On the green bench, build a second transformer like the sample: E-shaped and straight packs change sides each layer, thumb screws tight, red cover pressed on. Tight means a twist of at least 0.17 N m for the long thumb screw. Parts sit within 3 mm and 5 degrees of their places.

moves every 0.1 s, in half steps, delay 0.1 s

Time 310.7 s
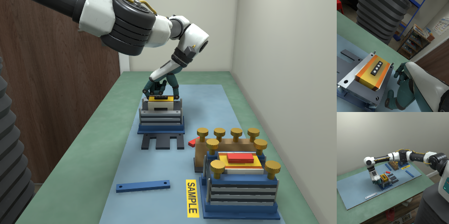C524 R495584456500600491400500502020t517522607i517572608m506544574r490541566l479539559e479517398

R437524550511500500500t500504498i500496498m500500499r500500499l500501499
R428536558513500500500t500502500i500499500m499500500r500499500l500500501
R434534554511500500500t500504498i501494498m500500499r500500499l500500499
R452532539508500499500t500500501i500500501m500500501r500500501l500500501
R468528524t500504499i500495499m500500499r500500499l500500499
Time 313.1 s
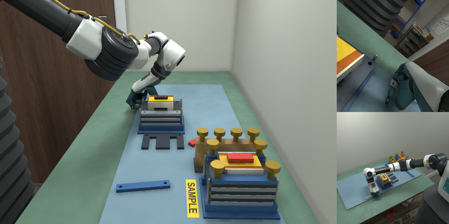C524 R478598471500600500400500502014t517526607i517568608m506544574r490540566l478539560e468533405

Ri500495500
Rt500501500
Rt499497500i500495500
Rt500502498i501497498m500500499l501500499
Rt501510495i502490494m500500497r500500498l501501498
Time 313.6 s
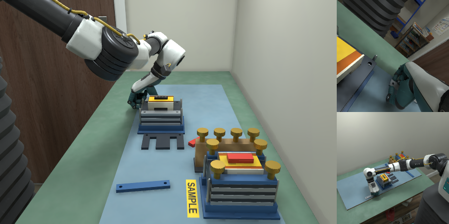C524 R478598471500600500400500502007t518530607i518561608m506544574r490540566l478539560e468533405

Rt502519490i503485490r500500497l501500497
Rt502519490i503484489m500500497r500500497
Rt502521489i503481489m500500497r500500497l501500497
Rm500500497r500500497
Ri502480488m500500497l501501498
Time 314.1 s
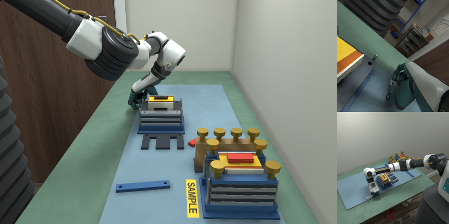C524 R478598471500600500400500502005t518531606i520561608m506544570r490540563l479539557e468533405

Rm500500497r500500497l500500498
hold
Rm500500497r500501497l500500498
hold
Rm500500497r500501498l500501498
hold
